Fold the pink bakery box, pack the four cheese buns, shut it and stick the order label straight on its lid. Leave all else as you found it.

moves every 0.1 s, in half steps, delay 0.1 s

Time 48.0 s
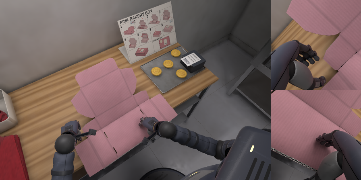C558 R513726321497599489446508584096t515491623i521606624m504606625r487607621l472604602e600709292 L426708317500600500537500407039t515481625i521426625m504426625r488426622l473423609e434684215

hold
hold
L498502502500500500500
hold
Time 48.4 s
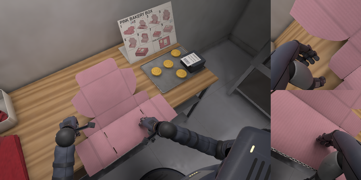C558 R513726321497599489446508584096t515491623i521606624m504606625r487607621l472604602e600709292 L424709320500600500542500409039t515481625i521426625m504426625r488426622l473423609e435684222

Rm499506500
Rt500501501
Rm499507500
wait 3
Rt501502500m500507499
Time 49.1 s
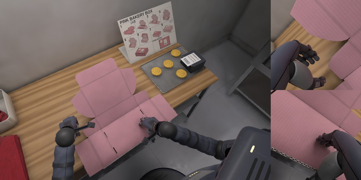C558 R513726321497599489446508584096t515490623i521606624m504606626r487607621l472604602e600709292 L424709320500600500542500409039t515481625i521426625m504426625r488426622l473423609e435684222

Rt501503501
Rt501502500
hold
hold
Rm499508499
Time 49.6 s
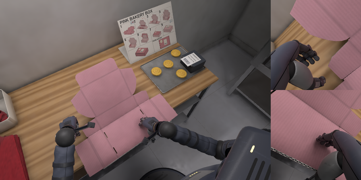C558 R513726321497599489446508584096t516491623i521606624m504606626r487607621l472604602e600709292 L424709320500600500542500409039t515481625i521426625m504426625r488426622l473423609e435684222

hold
hold
Rt499501500m499508498
hold
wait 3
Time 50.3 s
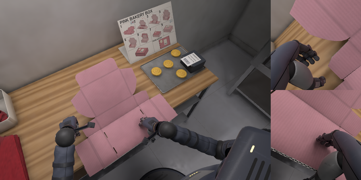C558 R513726321497599489446508584096t516492622i521606624m504607625r487607621l472604602e600709292 L424709320500600500542500409039t515481625i521426625m504426625r488426622l473423609e435684222

hold
Rm499507500
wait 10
Rm499508500
hold
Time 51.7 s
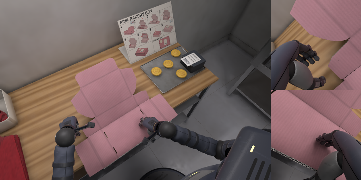C558 R513726321497599489446508584096t516492622i521606624m504606625r487607621l472604602e600709292 L424709320500600500542500409039t515481625i521426625m504426625r488426622l473423609e435684222

hold
Rm499508499
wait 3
Rm499508498
hold
hold
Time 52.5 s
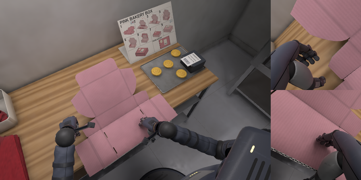C558 R513726321497599489446508584096t516492622i521606624m504606626r487607621l472604602e600709292 L424709320500600500542500409039t515481625i521426625m504426625r488426622l473423609e435684222

hold
hold
hold
Le514514506
Le534532515
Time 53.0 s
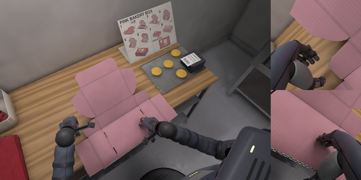C558 R513726321497599489446508584096t516492622i521606624m504607625r487607621l472604602e600709292 L424708320500600500542501409039t515481625i521426625m504426625r488426622l473423609e436686222

Rm500508499 Le545542521
Le549540523
Le549536525
Le535524519
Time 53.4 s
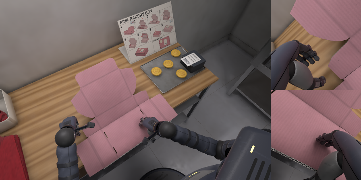C558 R513726321497599489446508584096t516492622i521606624m504607625r487607621l472604602e600709292 L424709320500600501542501409039t515481625i521426625m504426625r488426622l473423609e444692226

hold
hold
hold
Rm499507500 L502532510500496500500
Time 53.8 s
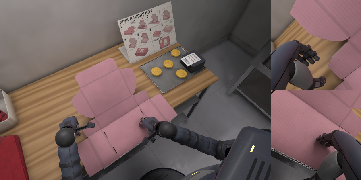C558 R513726321497599489446508584096t516492622i521606624m504607625r487607621l472604602e600709292 L424709320500600500542500409039t515481625i521426625m504426625r488426622l473423609e448695228

L508560514500494500500
L520566505
L534552491
Rm499508499 L547532469
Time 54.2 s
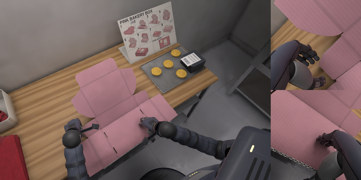C558 R513726321497599489446508584096t516492622i521606624m504606626r487607621l472604602e600709292 L428720320500600500544500410039t515481625i521426625m504426625r488426622l473423609e453699225

L551516453
L555508450
L561508456
L567508470i500502501
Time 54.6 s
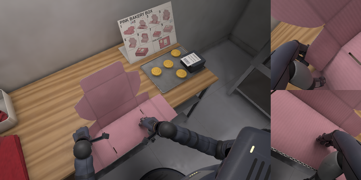C558 R513726321497599488446508584096t515492622i521606624m504607625r487607621l472604602e600709292 L440722310499600501544501410040t515481625i521425625m504426625r488426622l473423609e459703214

Rt500500501 L568506486
L568504506i500502500
L563502522498500500500
L555504536
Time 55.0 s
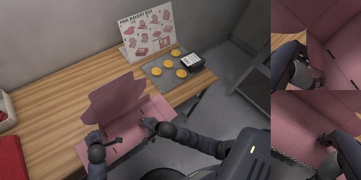C558 R513726321497599489446508584096t515489623i521606624m504607625r487607621l472604602e600709292 L455722309500600501544501410039t515481625i521427626m504426625r488426622l473423609e466706214

L541502535
L506496490
Rt500503500m501504499 L470492437
Rm501502500 L455492409
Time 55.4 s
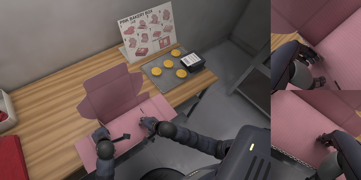C558 R513726321497599489446508584096t516490623i521606624m503611625r487607621l472604602e600709292 L459722309500600500544501410039t515481625i521427625m504426625r488426622l473423609e468707216

Rm501501500 L455494405i500499500
Rt499500500m501500501 L465498407
Rm501499501 L479500409
Rt498501500m501498501 L514502424
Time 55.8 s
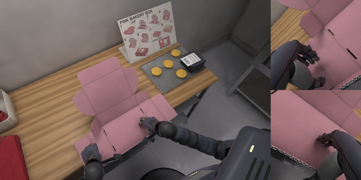C558 R513726321497599489446508584096t516491623i521606624m503611624r487607621l472604602e600709292 L451720288500600501544501410039t515481625i521426625m504426625r488426622l473423609e464703194

Rm502497501 L548502447
Rm502496501 L554502498
Rm502495502 L545502547
Rm502494502 L518502579
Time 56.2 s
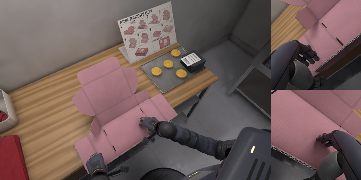C558 R513726321497599489446508584096t516492623i521606624m504611624r487607621l472604602e600709292 L460720283500600501544501410039t515481625i521426625m504426625r488426622l473423609e470703187

Rm502494502 L499502586
Rm502494502 L504500584502502498500
Rm502493502 L522500579506506498500
L546500565508508498500t501498499
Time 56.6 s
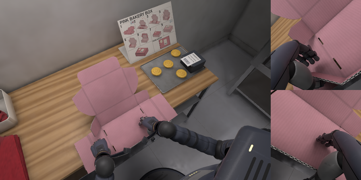C558 R513726322497599489447508584096t516492623i521606624m504609625r487607621l472604602e600709292 L462720298500600502543501410040t514482625i521426625m504426625r488426622l473423609e469706202

Rm502493502 L563500550510510496500
Rm501492502 L575500528512510496500
L574494512510512498500
Rm501491502 L538462509504514498500t502499500
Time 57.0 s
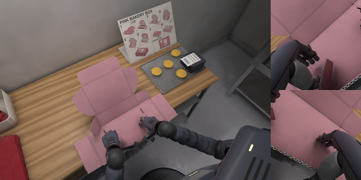C558 R513726322497599489447508584096t516492623i521606624m504609625r487607621l472604602e600709292 L478719307503600510535508407038t514479624i521426625m504426625r488426622l473423609e476709209

L492432512496518500500
L460432501494522502500
Rm501492502 L446450482494526502500t501501501
Rm501493502 L437470462494530502500t500501501
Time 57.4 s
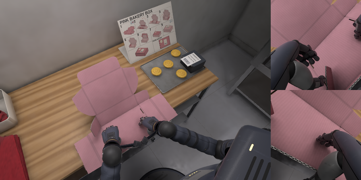C558 R513726322497599489446508584096t516492623i521606624m504606625r487607621l472604602e600709292 L472707307503600506519505402038t516479624i521426625m504426625r488426622l473423609e466706216

L429484450494532504500
L424492444496534504500
L424494444496534502500e448462434
L426494444496534502500
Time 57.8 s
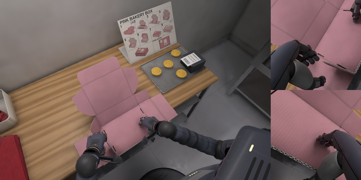C558 R513726322497599489446508584096t516492623i521606624m504606625r487607621l472604602e600709292 L456704294501600502494502400039t516480625i521426625m504426625r488426622l473423609e452698203

Rm500493502 L431494450496530504500
L457496469496518502500
Rm500494502
hold
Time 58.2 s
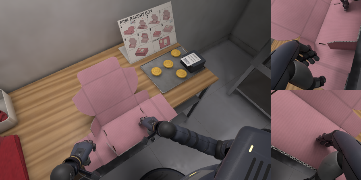C558 R513726322497599489446508584096t515492623i521606624m504606625r487607621l472604602e600709292 L447702287500600500480500402039t515480625i521426625m504426625r488426622l473423609e446693195

L502500504500500500500
hold
hold
hold
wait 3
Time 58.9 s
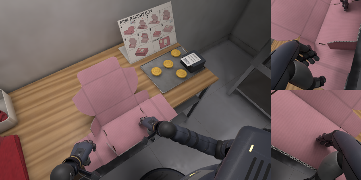C558 R513726322497599489446508584096t515492623i521606624m504606626r487607621l472604602e600709292 L447702287500600500480500402039t515480625i521426625m504426625r488426622l473423609e446693195

hold
hold
Rt500500501
hold
hold
Rm500495501
hold
hold
Rt499503500
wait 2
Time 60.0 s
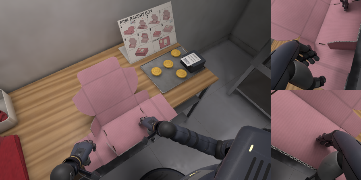C558 R513726322497599489446508584096t515492623i521606624m504606625r487607621l472604602e600709292 L447702287500600501480500402039t515480625i521426625m504426625r488426622l473423609e446693195

Rt500502501
hold
hold
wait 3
Rt499502500
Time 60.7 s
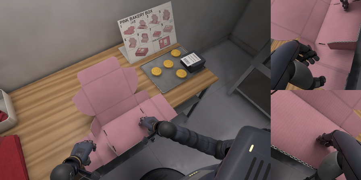C558 R513726322497599489446508584096t516491623i521606624m504606625r487607621l472604602e600709292 L447702287500600500480500402039t515480625i521426625m504426625r488426622l473423609e446693195

R502512500
R500498502
R498490508
R495488520m500499500
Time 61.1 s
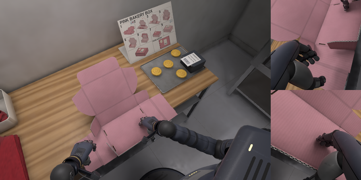C558 R513725322498599487446510584096t515492623i521606624m504602626r487607621l472604602e599709293 L447703287500600500480500402039t515480625i521426625m504426625r488426622l473423609e446693195

R495496520t500499501m500504499
R496506512t500497501 L500500500
R498516506t501497500m500504499
R500522502t501497499
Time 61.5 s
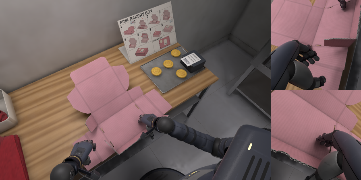C558 R512725325499599487446510584096t515490624i521606624m504605626r487607621l472604602e597709295 L447702287500600500480500402039t515480625i521426625m504426625r488426622l473423609e446693195

R500518500t501498499
R502516500t500499500
hold
Rt500502501
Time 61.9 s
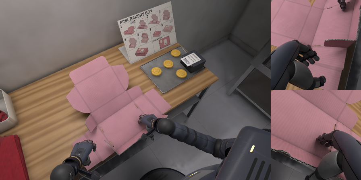C558 R512726325497599489446508584096t515486622i521606624m504606624r487607621l472604602e599709294 L447702287500600501480500402039t515480625i521426625m504426625r488426622l473423609e446692195

hold
Rm499502501 L507502520500504500500
L524502561500512500500
Rt500501500m499501502 L535502595498516500500
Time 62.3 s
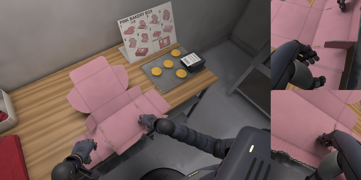C558 R512726325497599489446508584096t515488623i521606624m504606624r487607621l472604602e599709294 L449703292500600501476501403039t515480625i521426625m504426625r488426622l473423609e445693201

L541500607498518500500e501510614
L543504601500520500500e511508606
Rt500499500m499503501 L543514593502522500500
L544532583502522500500
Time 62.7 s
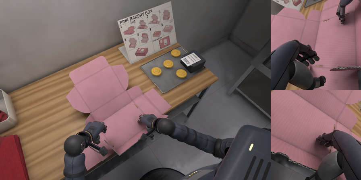C558 R512726325497599490446507584096t515488623i521606624m504605626r487607621l472604602e599709294 L458704314500600500462500408039t515480625i521426625m504426625r488426622l473423609e446694225

L548556569502526500500
L552574558500530500500
L552582554500530500500
Rt500502500 L543576543502526500500
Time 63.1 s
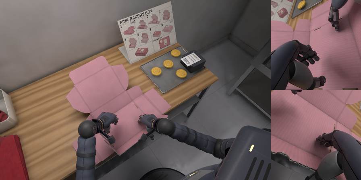C558 R512726325497599490446507584096t515487623i521606624m504606626r487607621l472604602e599709294 L470718327500600499443499418039t515480625i521426625m504426625r488426622l473423609e452696236

Rm500503500 L523558525502516500500
Rt500502500 L508542510
R500512500t500499500 L502534504
R500506502 L500526502
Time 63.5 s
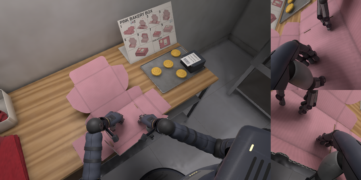C558 R512726325497599490446507584096t515489623i521606624m504606625r487607621l472604602e599709294 L473727330500600500437500422039t515480625i521426625m504426625r488426622l473423609e454697238

R500496504 L500516502
R494490514494498498500m499503500
R481490527496494500500m499500500 Lt499499499
R475496539498490500500m500498500 Lt499498499
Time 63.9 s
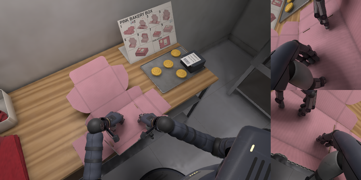C558 R511725327498599487445510583096t515487623i521606624m504609626r487607621l472604602e597709295 L473728331499600500438500422040t516482625i521427625m504427625r488426622l473423609e455697238

R473502543500490500500t500502501 Lm500499500
R477512537500492498500 L498514498t499497500i500499500
R487526520t499505502 L500514496498502500500
R500534502 L502514492498504500500t499498500
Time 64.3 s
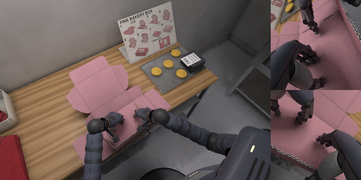C558 R506725334500599487440511579096t516485622i521606624m504607626r487607621l472604602e592707302 L473728331500600501437500422040t515481624i521426625m504426625r488426622l473423609e455697237

R510524486500504502500t499506502 L508514486498504500500t500495500i500502500m500501500
R517518474498506500500m500499500 L513514480498506498500t501492499i500505500m500503500
R519514469496508498500 L517514476498508498500
R519512465496508496500m499491502 L519514473498508500500t504496500i500502500m500501500
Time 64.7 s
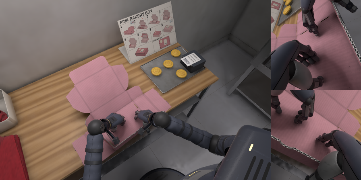C558 R509727330497599488443508582096t515490624i521606624m505615623r487607621l472604602e596708297 L475728328500600501434501425032t512476623i520429625m504428625r488426622l473423609e455698235

R519512465496508496500m499488503 L517514470498506500500t503500500i501499500m500499500
R517512470m499486503e514504486 L513502476496506500500t502503501
Rt500499500m499485503 L506480484t502504501i501498500
R504510492494502496500m500484503 L496454492498498500500m500499500
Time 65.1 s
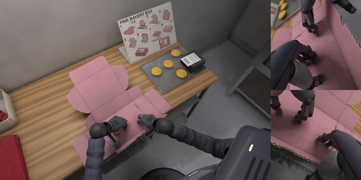C558 R511727325497599489446507584096t515490624i521606624m504613623r487607621l472604602e599709294 L478727324500600500431500427033t515476624i521429625m504428625r488426622l473423609e454698233

Rt500498499m500483503 L480436487500490500500t500504500i500498500m500499500e488492496
Rm500483504 L465432473500480500500m500499500
R504512494 L449428461500472500500t500503500
Rm500485503 L437432450500468500500
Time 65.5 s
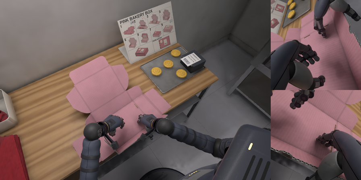C558 R511727325497599489446507584096t515489623i521606624m504608624r487607621l472604602e598709294 L473714320500600501439500421037t515479624i521427625m504427625r488426622l473423609e452697231

L434442444498468500500
L434460436498468500500
L432482426500470500500e484494418
L430496418500472500500e493494404
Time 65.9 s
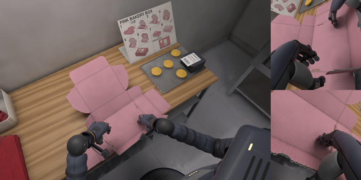C558 R511726326497599489446507584096t515488623i521606624m504604625r487607621l472604602e598709294 L457703304500600501463501407038t515480624i521427625m504427625r488426622l473423609e445694214

Rm499490502 L430500414498474500500e497488402
Rm499490503 L444500430498478500500
L473500465
Rm500491502
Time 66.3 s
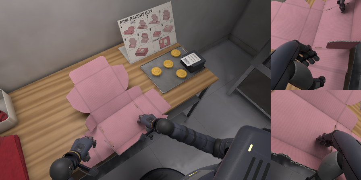C558 R511726325497599490446507584096t515488623i521606624m504605626r487607621l472604602e598709294 L446702290500600501477501403038t515480624i521427625m504427625r488426622l473423609e445692198

L500502504
hold
Rm499492502
hold
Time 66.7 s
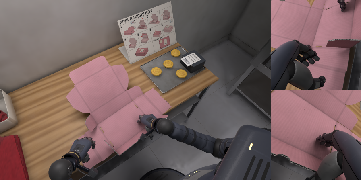C558 R511726325497599490446507584096t515488623i521606624m504605626r487607621l472604602e598709294 L445703290500600500477500403038t515480624i521427625m504427625r488426622l473423609e444692198

Rm499492502
R504512494m500493502 L504500510
R508500490 L517500535500506500500
R512492484496498496500 L530500561500510500500
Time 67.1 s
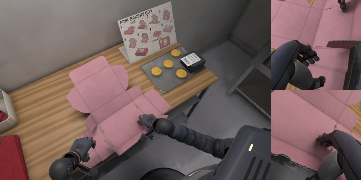C558 R512726324498599489446508584096t515488623i521606624m504603627r487607621l472604602e598709294 L447703293500600500475500403038t515480624i521427625m504427625r488426622l473423609e444692202

R519494473502496496500 L536500573500512500500
R523498461506496498500m500504498 L538500573500512500500
R523502457508496498500m500507498 L540500571500514500500
R521502461506498498500m500507498 L540502567502514500500
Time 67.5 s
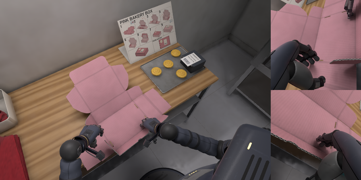C558 R516725317500600493444506583096t515488623i521606624m504602626r487607621l472604602e603710290 L455703309500600499466499406038t515480624i521427625m504427625r488426622l473423609e444693219

R517502468m500504499 L542510561502518500500
R515502472500502500500 L548520553500524500500
R515502472 L555530544500530500500e525508547
R515500472500502500500 L561536534502534500500
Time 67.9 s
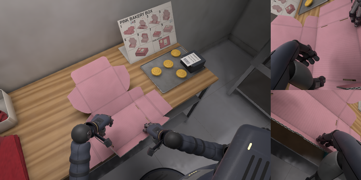C558 R520726311500600494445505583096t515488623i521606624m504607625r487607621l472604602e607710286 L465707321500600499450499413038t515480624i521427625m504427625r488426622l473423609e447694232

R515500472 L563540530502536500500
R515502476500502500500 L557536528502534500500
R508502486 L534522517500520500500
R502500494498502498500
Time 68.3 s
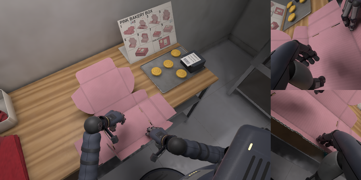C558 R522726307499600494446504584096t515488623i521606624m504607625r487607621l472604602e610709283 L476714326499600500432500426038t515480624i521427625m504426625r488426622l473423609e451695237

hold
hold
Rm500498500
hold
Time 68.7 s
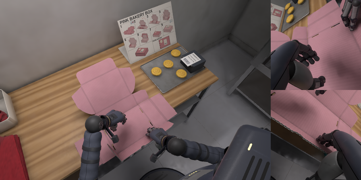C558 R522725306500600494446505584096t515488623i521606624m504607625r487607621l472604602e609710283 L476714326500600500432500427038t515480624i521427625m504426625r488426622l473423609e451695238

Rm500498501
R500500502 L500504500
R498500510498500502500 L506534498
R493498520496500502500 L512568498500502500500
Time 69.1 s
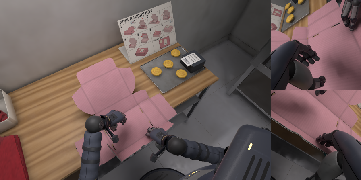C558 R522725307500600493446506584096t515488623i521606624m504605626r487607621l472604602e609709283 L477717326500600500432500426038t515480624i521427625m504426625r488426622l473423609e452695237

R491498528494500502500 L510566498
R491496528494500502500m500501499 L504544498
R491494528494500502500 L500530500
R491496526494500500500e487498524 L500524500
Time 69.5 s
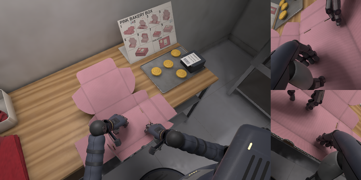C558 R520725313498599489446509584096t515488623i521606624m504606625r487607621l472604602e606710286 L478728326500600500431500427038t515480624i521427625m504426625r488426622l473423609e455698234

R485498532496500500500m500501500e481498527 L500516500
R479500541 Li500499501
R473502545 Lm500499501
R471502543 Lt500499501i500498501
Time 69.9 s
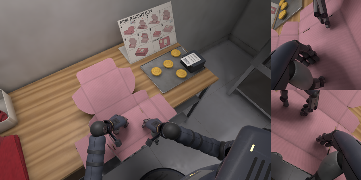C558 R517724319499599487446510583096t515486622i521606624m504607625r487607621l472604602e603709291 L478728326500600500432500427039t515481624i521428625m504427625r488426622l473423609e455698234

R473506541
R477512535 Li500497501m500499500
R487520524t501503501 L500512498m500499500
R496528510t501504501 L500508498
